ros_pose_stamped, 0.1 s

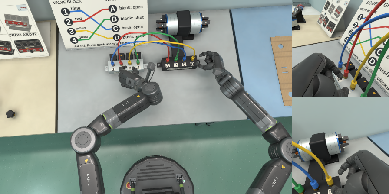R 704 -223 933, 39 62 -68, 88 -47 7, 16, tips 15 25 124, 15 69 125, 6 45 71, -10 41 64, -22 39 57. L 682 106 948, 66 -5 -75, -17 -98 -8, 11, tips 15 -29 124, 15 -66 125, 6 -43 72, -10 -41 64, -21 -39 58. Base. Camera 322 61 1949, 22 -2 -98, -7 -100 0
right_pose: {position: {x: 0.7038, y: -0.2228, z: 0.9333}, orientation: {x: -0.779, y: -0.482, z: -0.360, w: 0.177}}
right_gripper: {position: 0.0165}
right_thumb: {thumb_x: 0.0155, thumb_y: 0.0255, thumb_z: 0.1243}
right_index: {index_x: 0.0154, index_y: 0.0690, index_z: 0.1253}
right_middle: {middle_x: 0.0065, middle_y: 0.0449, middle_z: 0.0710}
right_ring: {ring_x: -0.0101, ring_y: 0.0406, ring_z: 0.0645}
right_little: {little_x: -0.0217, little_y: 0.0395, little_z: 0.0566}
left_pose: {position: {x: 0.6822, y: 0.1061, z: 0.9482}, orientation: {x: -0.931, y: 0.095, z: -0.351, w: 0.007}}
left_gripper: {position: 0.0106}
left_thumb: {thumb_x: 0.0151, thumb_y: -0.0287, thumb_z: 0.1242}
left_index: {index_x: 0.0152, index_y: -0.0656, index_z: 0.1251}
left_middle: {middle_x: 0.0061, middle_y: -0.0429, middle_z: 0.0724}
left_ring: {ring_x: -0.0103, ring_y: -0.0405, ring_z: 0.0642}
left_little: {little_x: -0.0214, little_y: -0.0389, little_z: 0.0580}
base: {forward: 0.0000, left: 0.0000, turn_left: 0.000}

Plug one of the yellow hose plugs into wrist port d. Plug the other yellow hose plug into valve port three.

right_pose: {position: {x: 0.6870, y: -0.2438, z: 0.9510}, orientation: {x: -0.779, y: -0.482, z: -0.359, w: 0.179}}
right_gripper: {position: 0.0161}
right_thumb: {thumb_x: 0.0153, thumb_y: 0.0254, thumb_z: 0.1243}
right_index: {index_x: 0.0153, index_y: 0.0689, index_z: 0.1252}
right_middle: {middle_x: 0.0057, middle_y: 0.0449, middle_z: 0.0722}
right_ring: {ring_x: -0.0101, ring_y: 0.0403, ring_z: 0.0658}
right_little: {little_x: -0.0216, little_y: 0.0396, little_z: 0.0579}
left_pose: {position: {x: 0.6431, y: 0.1098, z: 0.9623}, orientation: {x: -0.925, y: 0.144, z: -0.351, w: -0.011}}
left_gripper: {position: 0.0110}
left_thumb: {thumb_x: 0.0148, thumb_y: -0.0290, thumb_z: 0.1242}
left_index: {index_x: 0.0151, index_y: -0.0652, index_z: 0.1250}
left_middle: {middle_x: 0.0061, middle_y: -0.0439, middle_z: 0.0744}
left_ring: {ring_x: -0.0103, ring_y: -0.0399, ring_z: 0.0654}
left_little: {little_x: -0.0213, little_y: -0.0387, little_z: 0.0594}
base: {forward: 0.0000, left: -0.0001, turn_left: 0.000}
